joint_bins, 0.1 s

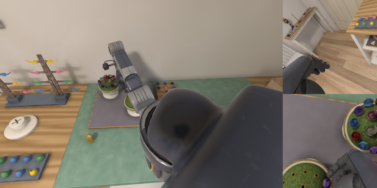R joints 46 66 -16 39 10 -114 -38, 421 -545 118, -74 2 -67, 67 3 -74, 13, tips 15 27 124, 15 66 126, 6 44 73, -9 41 65, -22 40 59. L joints 83 72 -46 100 73 -98 3, 422 442 294, 0 0 -100, -100 0 0, 96, tips 15 12 123, 21 -106 124, 4 -106 125, -13 -107 122, -28 -104 102. Torso joints 532. Base. Head -60 43. Camera 74 -72 638, 36 -63 -68, -87 -50 0

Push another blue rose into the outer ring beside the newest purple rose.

127 132 128 122 128 130 128 33 128 128 128 128 128 128 128 128 128 128 128 129 128 128 128 128 128 128 128 128 128 128 255 128 128 128 128 128 128 128 128 128 128 128 128 128 128 128 128 128 128 128 128 128
